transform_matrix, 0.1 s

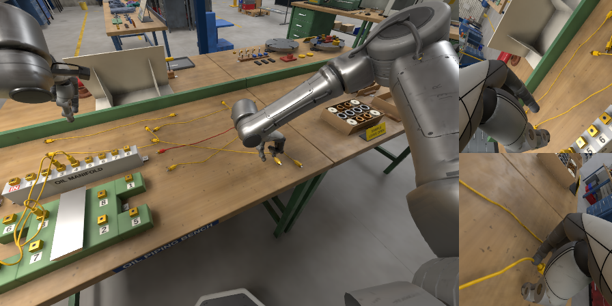R 580 -233 29, -17 -5 -98, 29 -96 0, 17, tips 15 28 134, 17 74 135, 7 47 80, -11 43 72. L 625 355 252, -6 30 -95, -98 -18 1, 16, tips 15 -28 134, 16 -73 135, 7 -47 80, -11 -43 71. Base. Head -9 46. Camera 137 -11 537, 68 -11 -72, -15 -99 0
right matrix: 0.942 0.291 -0.166 0.580 0.288 -0.957 -0.046 -0.233 -0.173 -0.005 -0.985 0.029; gripper: 0.017; thumb: 0.015 0.028 0.134; index: 0.017 0.074 0.135; middle: 0.007 0.047 0.080; ring: -0.011 0.043 0.072
left matrix: 0.171 -0.983 -0.062 0.625 -0.936 -0.182 0.302 0.355 -0.308 0.006 -0.951 0.252; gripper: 0.016; thumb: 0.015 -0.028 0.134; index: 0.016 -0.073 0.135; middle: 0.007 -0.047 0.080; ring: -0.011 -0.043 0.071
base: 0.000 0.000 0.000
head: -0.151 0.801

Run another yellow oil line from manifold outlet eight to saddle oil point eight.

right matrix: 0.942 0.293 -0.166 0.558 0.289 -0.956 -0.047 -0.239 -0.172 -0.004 -0.985 0.051; thumb: 0.015 0.027 0.134; index: 0.016 0.076 0.135; middle: 0.007 0.047 0.079; ring: -0.010 0.043 0.071
left matrix: 0.172 -0.983 -0.061 0.625 -0.935 -0.182 0.303 0.355 -0.309 0.005 -0.951 0.253; index: 0.016 -0.074 0.135; ring: -0.011 -0.043 0.070
